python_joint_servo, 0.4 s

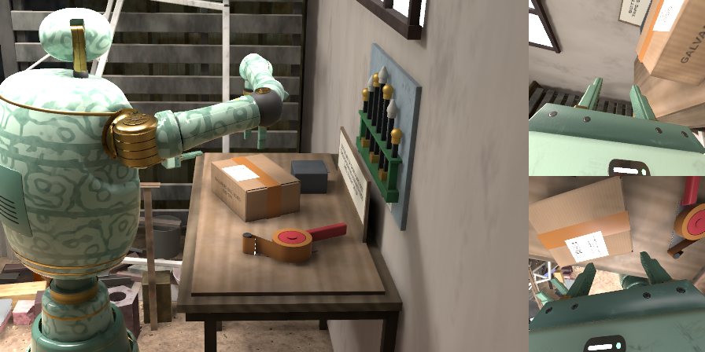R joints 106 23 -90 78 135 -114 111, 552 -113 1056, 0 1 -100, -30 -95 -1, 80. L joints 10 20 -26 117 -21 -33 145, 549 144 973, 98 -21 0, 0 -1 -100, 50. Torso joints 320. Base. Camera -723 -1416 1693, 66 65 -38, 71 -71 2
right.servo_j([1.844, 0.398, -1.578, 1.366, 2.348, -1.996, 1.941])
right.gripper.move(0.080)
left.servo_j([0.176, 0.349, -0.454, 2.050, -0.365, -0.579, 2.526])
left.gripper.move(0.050)
torso.move(0.320)
base.move(0.000, 0.000, 0.000)

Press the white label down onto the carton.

finish()
